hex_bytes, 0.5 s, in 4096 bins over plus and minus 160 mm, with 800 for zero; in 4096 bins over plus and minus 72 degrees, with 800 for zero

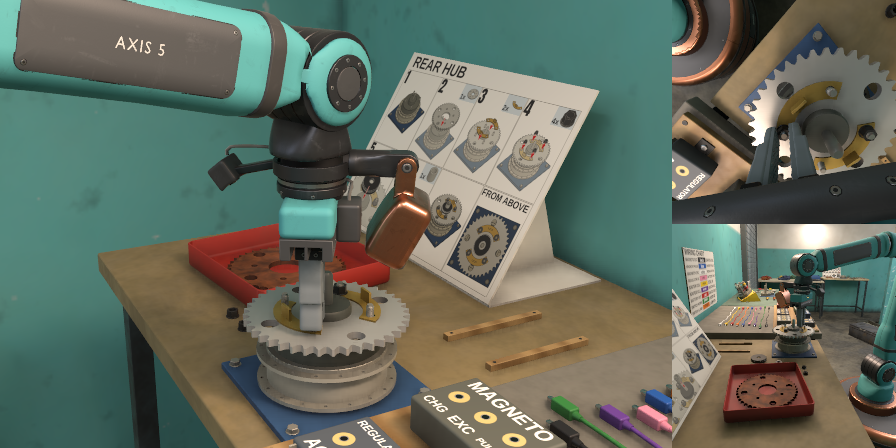R -21 335 726, 0 100 0, 7 0 100, 13. Base. Camera 438, 0 32 95, 100 0 0

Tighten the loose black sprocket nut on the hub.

7FD7FB80180080091CFF4800800800
